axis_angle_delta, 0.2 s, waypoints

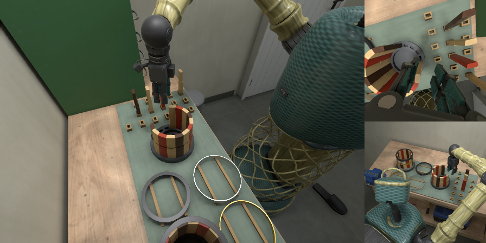R 720 42 207, 1 0 -100, -24 -97 0, 37. Base. Camera 691 562 653, -6 -65 -76, -100 8 1

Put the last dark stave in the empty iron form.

position: 4.4 -3.2 0.4; rotation: 0.00 0.00 -1.00 20.0
base: 0.0 0.0 0.0
